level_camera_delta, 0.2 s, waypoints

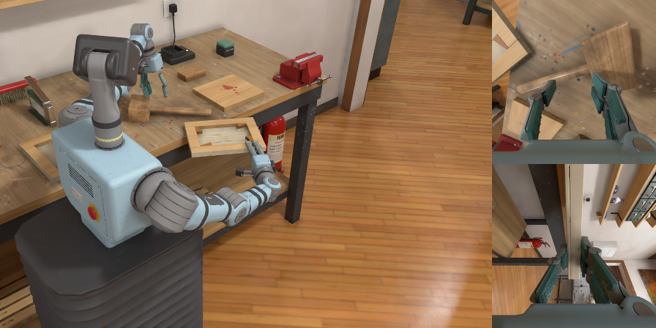R 73 995 1468, -22 0 98, 0 -100 0, 20. L -284 906 1681, 17 99 2, -94 15 30, 62. Camera 1005, 3 59 81, 100 -5 0

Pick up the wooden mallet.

R500499500500500500482 L497502500507544500500
